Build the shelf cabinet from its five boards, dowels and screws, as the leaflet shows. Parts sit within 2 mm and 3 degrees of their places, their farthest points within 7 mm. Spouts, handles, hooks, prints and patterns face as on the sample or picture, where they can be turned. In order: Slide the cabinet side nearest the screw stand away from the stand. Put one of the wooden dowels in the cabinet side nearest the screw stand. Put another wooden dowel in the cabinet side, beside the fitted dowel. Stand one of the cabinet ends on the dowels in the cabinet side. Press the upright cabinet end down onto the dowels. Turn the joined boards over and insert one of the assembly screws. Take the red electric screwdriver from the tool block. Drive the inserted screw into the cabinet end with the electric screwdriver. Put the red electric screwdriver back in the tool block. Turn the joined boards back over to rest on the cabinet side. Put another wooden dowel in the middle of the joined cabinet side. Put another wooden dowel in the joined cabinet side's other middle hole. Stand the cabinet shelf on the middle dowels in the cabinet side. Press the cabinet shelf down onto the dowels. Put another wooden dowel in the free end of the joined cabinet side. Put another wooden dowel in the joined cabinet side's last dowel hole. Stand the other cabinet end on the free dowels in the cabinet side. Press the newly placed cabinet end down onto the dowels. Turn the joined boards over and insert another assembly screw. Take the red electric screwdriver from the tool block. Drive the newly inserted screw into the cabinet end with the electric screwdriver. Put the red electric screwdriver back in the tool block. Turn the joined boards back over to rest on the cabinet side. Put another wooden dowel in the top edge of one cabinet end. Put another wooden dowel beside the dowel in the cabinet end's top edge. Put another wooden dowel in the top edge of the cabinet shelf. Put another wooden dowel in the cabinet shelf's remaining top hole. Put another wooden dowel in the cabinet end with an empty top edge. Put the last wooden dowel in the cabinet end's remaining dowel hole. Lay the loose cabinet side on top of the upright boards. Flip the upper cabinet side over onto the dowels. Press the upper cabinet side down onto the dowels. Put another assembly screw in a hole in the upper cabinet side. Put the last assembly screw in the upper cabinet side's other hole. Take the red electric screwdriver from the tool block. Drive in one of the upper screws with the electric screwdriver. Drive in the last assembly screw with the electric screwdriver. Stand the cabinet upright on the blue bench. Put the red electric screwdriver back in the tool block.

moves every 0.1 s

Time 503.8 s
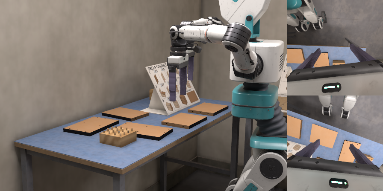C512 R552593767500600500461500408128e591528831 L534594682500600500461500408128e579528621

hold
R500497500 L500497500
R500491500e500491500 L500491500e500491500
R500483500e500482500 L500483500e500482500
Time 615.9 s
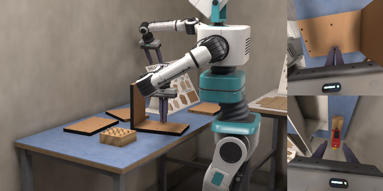C512 R520592926528586542417500556066e569530868 L524645771500600500407500536006e503585699

L500514499
hold
hold
hold
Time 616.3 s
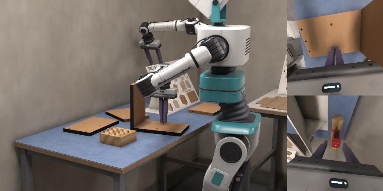C512 R520592926528586542417500556066e570530868 L524645771500600500407500536006e503585699

L500505499
L500500500499500500512
L500499500
L500499500500500500500
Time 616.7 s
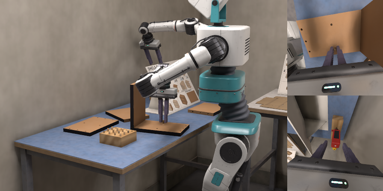C512 R520592927529586541417500556066e570530868 L524645771500600500407500536018e503585699

hold
L500498500
L500490499
L499483496
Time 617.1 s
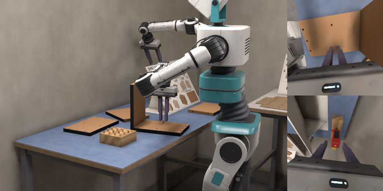C512 R520592926529586541417500556066e570530868 L524643770500600500407500536018e502584699

L496486486
L493492474
L489495458
L486495446
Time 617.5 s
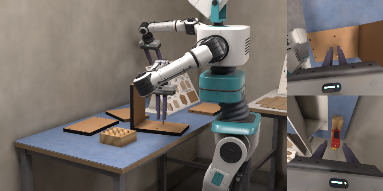C512 R520593927529586541417500556066e570530868 L520638756500600500407500536018e501581687

L482495441
L478496441
L469495445
L461495451
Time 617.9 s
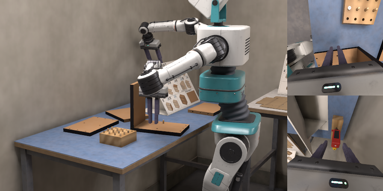C512 R520592926529586541417500556066e569530868 L508636731500600500407500536018e505574658

L452495459
L446495466
L445495471
L449496475
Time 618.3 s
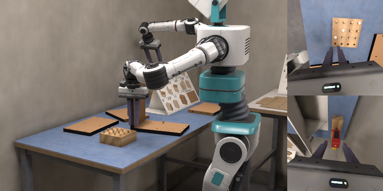C512 R520592926529586541417500556066e570530868 L485634716500600500407500536018e510566646

L461497481
L475498488
L488499494
hold
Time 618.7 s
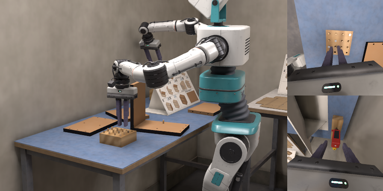C512 R520592926529586541417500556066e570530868 L475633712500600500407500536018e510565645

L499500500
hold
L500501500
L501506500
L501512500
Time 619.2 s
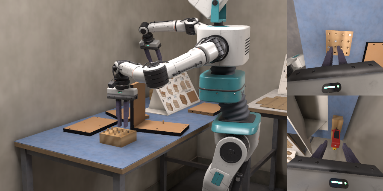C512 R520592926529586541417500556066e570530868 L475635712500600500407500536018e510565645

L500514501
L500512500500500500482
L500507500
hold
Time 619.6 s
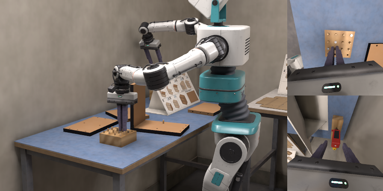C512 R520592926529586541417500556066e570530868 L475639712500600500407500536006e511567646

hold
L500498500e499496499
L500490500
L501481500
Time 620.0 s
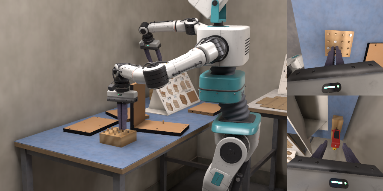C512 R520593926529586541417500556066e570530868 L475637712500600500407500536006e510565645

L506481501
L514486502
L527494505
L539500508
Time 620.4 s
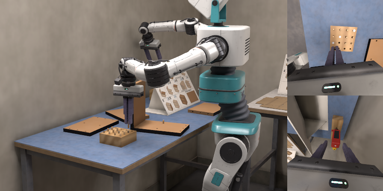C512 R520592926529586541417500556066e569530868 L482631713499600500407499536006e511564644

L549504511
L553506517
L548506529
L540506540
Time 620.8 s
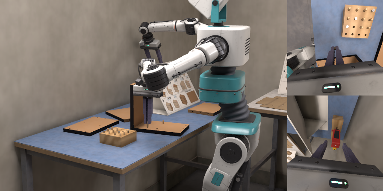C512 R520592926529586541417500556066e569530868 L506633723499600500407499536006e510568646

L529506548e477519549
L520505552
L513505546
L509506536
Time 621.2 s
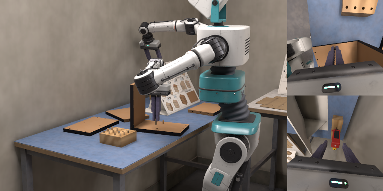C512 R520593927529586541417500556066e570530868 L514636744500600499407500536006e502576669

L505510521
L502513509
L501509503
hold
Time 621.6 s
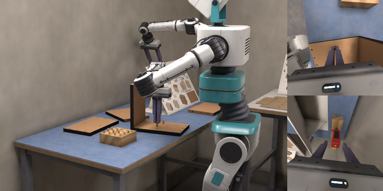C512 R520592926529586541417500556066e570530868 L515640748500600500407500536006e501579675

hold
hold
L500503499
L500507499
L500510500
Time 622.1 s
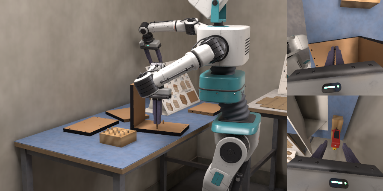C512 R520592926529586541417500556066e570530868 L515641748500600500407500536006e502580674

L499510500
L500510500
L500512500
L500513500
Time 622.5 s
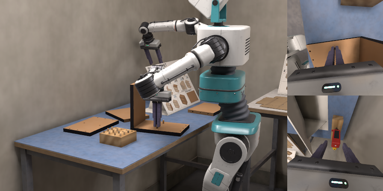C512 R520592926528586541417500556066e570530868 L515645748500600500407500536006e503581674

L500513500
hold
L500513499
hold
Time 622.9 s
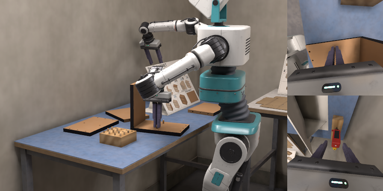C512 R520592926528586542417500556066e570530868 L515645748499600500407500536006e503581674

L500511499
R498500499500499500460 L500510499
R496500495498495499460 L500505500
R494500489495489497460 L500500500500500500512
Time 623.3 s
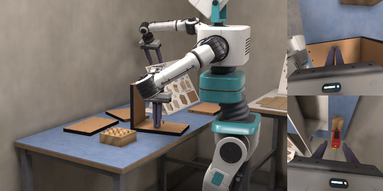C512 R520592925528587541416501553066e570530869 L515646748500600500407500536006e503582674

R491500480492482494500 L500498500
R488500473490477493460 L500497500
R487501470489474493467 L500489499
R487501469488472492500 L498479498500500500482
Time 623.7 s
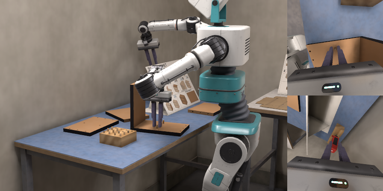C512 R515593915523590538404516522026e572528869 L515644748500600500407500536018e502581674

R487501469488471492500 L493470493
R487501468489471493500e497495498 L487465487500501500500
R487501468489472493500e497495496 L481464485500502499500
R487501468490471493500e495497496 L475468486499503499500
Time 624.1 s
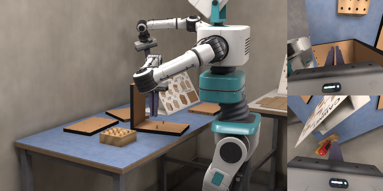C512 R510593902519593532405526480000e571527868 L511631744499600501407499538007e500573669

R487502468490471494500 L465479493499504500500
R487501469490471495500 L457489500500505500500
R487501469490470495500 L449495503500506500500
R487501469491470496500 L444498505500507501500
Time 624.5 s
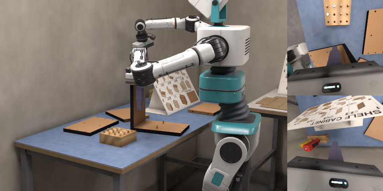C512 R504593888514596525427527437000e569527867 L494623742501600500410501544000e499567668

R487501469491470496500 L445499507500507501500
R487500468491470497500e494498495 L451502510500508501500
R487500468492470498500e494497495 L461510518500511501500
R487500469493469498500e493500495 L470519528500514501500
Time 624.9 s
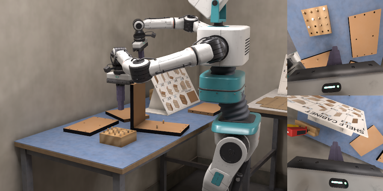C512 R497593873509598517471519406000e567526865 L470624747501600500417501556000e496565677

R487501469493469499500e493502496 L475526537500517502500
R487501469493470499500e493502495 L479530542500518502500
R487501468493469500500e492503495 L490529544501514501500
R487502467494469500500e492503494 L500525541501509501500
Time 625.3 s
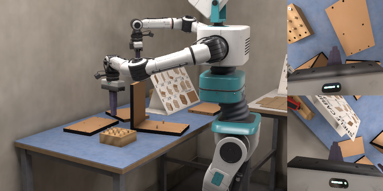C512 R491594858504599509518509402000e563527863 L462635764501600500433501574000e495568698

R489506464494469501500e492504495 L506518532500505502500
R492512460494470501500 L506512522
R500525457495476500500 L504506512
R507536454497484500500
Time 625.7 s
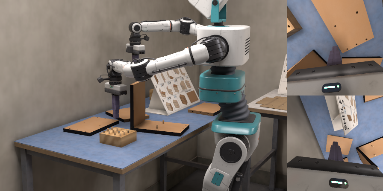C512 R488600841501600502558501418000e560531861 L464641774500600499436501577000e497569708

R513544457498492501500
R516547461e496517500
R518549463e494515497
R518549462e490517493
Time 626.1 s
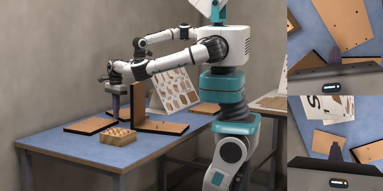C512 R495620823500600501564501423000e558538861 L464641775500600500436500577000e497569707

R517546464
R516542467
R512532476
R508521484 L500500500
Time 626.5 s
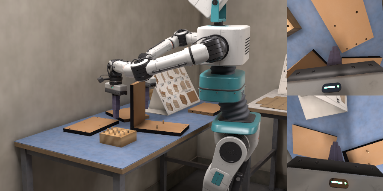C512 R502639809500600501563501423000e554546857 L464641774500600500436500577000e497569707

R504510492
hold
hold
hold
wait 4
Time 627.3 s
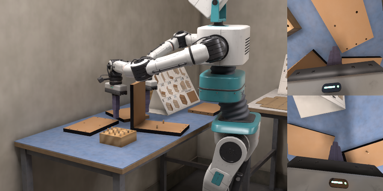C512 R503641807500600500563500423000e553548856 L464641774500600500436500577000e497569707

B501500495
B503500481
R500500501 L500500501 B506500465
R500500502 B508500458
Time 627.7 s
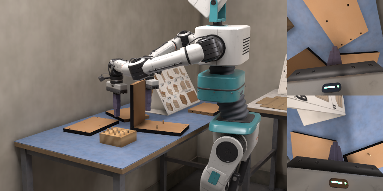C512 R505641813500600500559501419000e558548859 L464641782500600500441500581000e494569714

B507500463
L500500500 B504500478
hold
R500500498 L500500498
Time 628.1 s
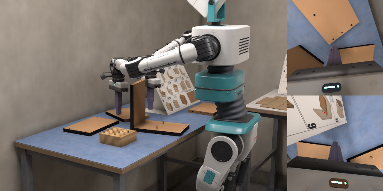C512 R508641821500600500553500415000e565548863 L466641794500600499447500585000e490569723

hold
L500500500
hold
hold
hold
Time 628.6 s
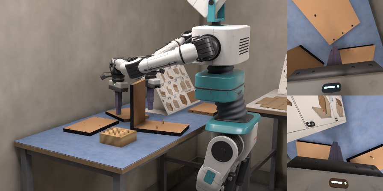C512 R508641820500600500553500415000e565548863 L466641793500600500447500585000e491569722

R500509498 L500509500
R499518497 L500518500
R499522498 L500522500500501500500
R499520499 L500520500
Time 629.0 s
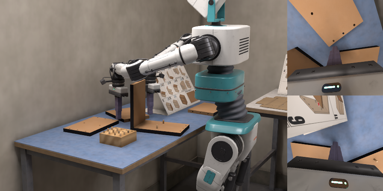C512 R508649819500600500553500415000e563551861 L466648793500600500448500585000e492572723

R496513498 L504513502
R493506495500500500500 L507506505
R491501494 L509502506
R492500493 L511501505
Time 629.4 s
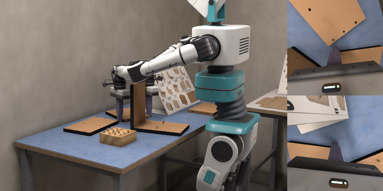C512 R507651818502600501553500415000e561554859 L467651794498600499447500585000e493574724

R495500488 L517501501501500498500
R501500482 L522501496
R504499478 L525500494
R504499479e498498498 L525500495502501497500
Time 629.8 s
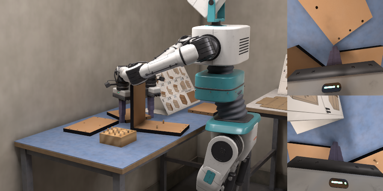C512 R510651814502600502552501415000e561554858 L471651789497600499446500584000e492575718

R500499484e498498498 L520500501
Re498499498
L513499508
hold
R493499492
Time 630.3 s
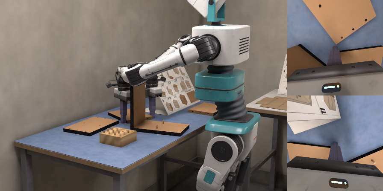C512 R511651813502600502552501415000e560553858 L472651788497600499446500584000e491576716

R497499494 L509499506
R501498497 L505499503
R504498500 L500499501
R506497503 L496497498
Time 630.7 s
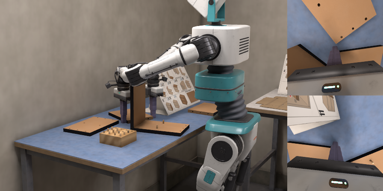C512 R512651813500600501553500415000e562553860 L472651788500600500447500585000e491576715

R506491503 L495491496
R502484503500500500540 L497484499500500500540
R498482505500500500540 L496482504500500500540
R495485510500500500540 L493485509500500500540
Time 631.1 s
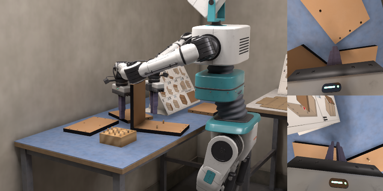C512 R513645815500600500553501415021e564550862 L470644788500600500447500585000e490573715

R489490519500500500540 L488490517500500500540
R485494526500500500540 L483494524500500500540
R487497524500500499540 L484496523500500500540
R491498518500500500540e502497502 L488497517500500500540
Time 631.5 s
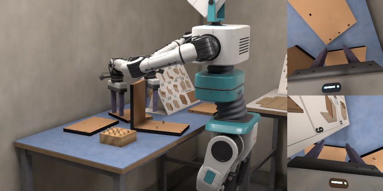C512 R507642825500600500553500415101e566549864 L464642798500600500447500585078e492569727

R495499509500500500537 L494499508500500501540e503494512
R498499503 L498499502500500501540
L499500500500500501521
hold
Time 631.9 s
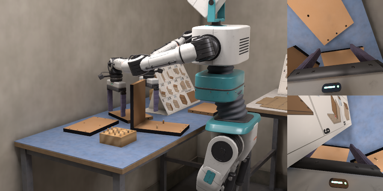C512 R506642826500600500553500415128e566548864 L463642799500600500447500585128e493568730

hold
hold
R500500499
hold
hold
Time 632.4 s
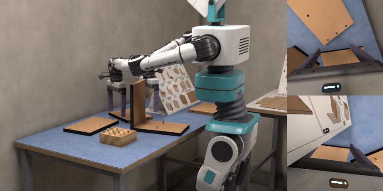C512 R506642826500600500553500415128e566548864 L463642799499600500447500585128e493568730

hold
R498507501 L500507502
R496515502 L500514504
R497519501500499500500 L501518504
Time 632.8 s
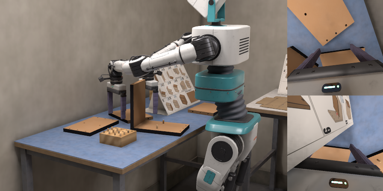C512 R506646827501600500553500415128e565550863 L463646800500600500447500585128e495569732

R498518500 L501517502
R498513499500500501500 L502513501
R496508498500500501500 L504509503501500499500
R493503495499499502500 L507504505501501498500
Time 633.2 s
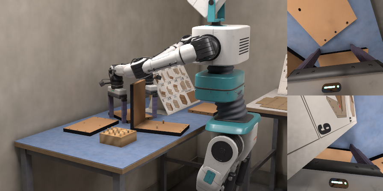C512 R504651826500600500554500416128e564554861 L464651801500600500447500585128e497571734

R491500493 L509500506501501498500
R490499494499498502500 L511499507502501498500
R487497492 L513497509502503498500
R487489491498498503500 L514489510
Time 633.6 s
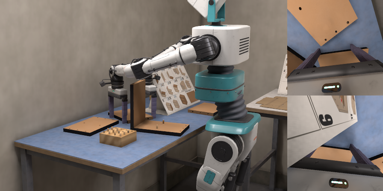C512 R503651826501600500554500416128e563554860 L464651800500600500446500584128e497572734

R488479492498498504500 L515479511
R487469493498496505500 L516471510504502496500
R486464493499493505500e499480501 L516466508504499496500
R483457494499490505500e498476501 L516459505505495497500
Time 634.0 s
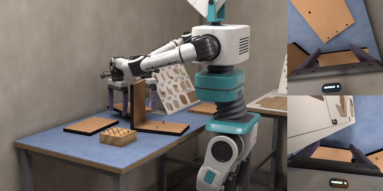C512 R502639827500600501559501419128e564549862 L465639799498600500442499581128e494568730

R481450494500486505500 L516452503506492498500
R482447493500486506500 L517449503506492499500
R484447490500487506500 L518448503507493499500e489483483
R487447488500489506500 L518449504507495499500
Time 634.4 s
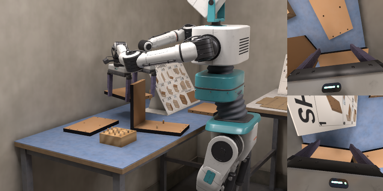C512 R498619828496600505571507430128e565539862 L466618795494600504429493570128e488562721

R489447486500490507500e504474499 L518449505507497500500
R491447485500491507500e505472498 L519449505507498501500
R491447484500491507500e505474497 L518448506508498501500
R492448484500492507500e505477497 L518449506508498501500
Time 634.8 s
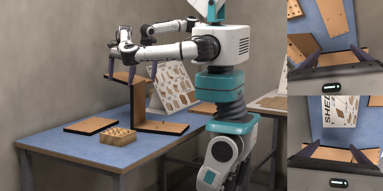C512 R498597827490599510576514437128e567527862 L469597792488599508424486563128e485554716

R493449483500492507500e505477496 L519450505507499501500e497470492
R498457480500491508500e508479498 L523457503508498503500e496465485
R504467476501490510500 L530468499509498504500e497475480
R515482471502489511500 L541483494510497506500
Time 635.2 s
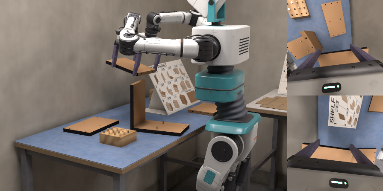C512 R500583825482597514579523444128e572518862 L473582788480597512421477557128e483541708

R523497466503489512500 L549497490510497507500e498496478
R527510464502490511500 L551511489510498507500e499497480
R528519463501490510500 L550520490509500505500e499502485
R527523464500491509500 L548524491508501504500
